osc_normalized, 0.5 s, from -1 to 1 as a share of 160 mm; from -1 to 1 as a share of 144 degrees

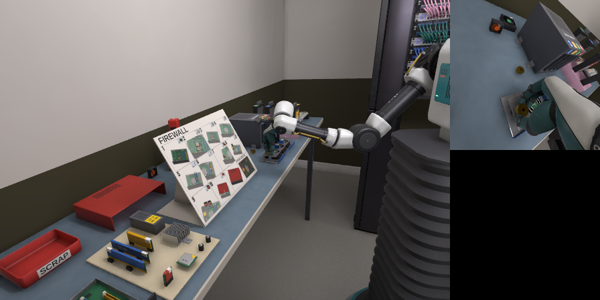R 572 -283 54, 0 1 -100, 40 -92 -1, 19, tips 16 30 124, 24 64 126, 6 63 125, -10 40 61, -21 40 55. Base. Camera 563 857 479, 18 -92 -34, -98 -16 -6

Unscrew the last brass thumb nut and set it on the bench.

[0.000, -0.007, -0.003, -0.002, -0.002, 0.423, 0.91, -0.006, -0.056, 0.015, 0.008, 0.031, 0.009, 0.001, 0.029, 0.008, 0.001, 0.004, -0.024, -0.005, 0.004, -0.016, 0.000, 0.000, 0.000]
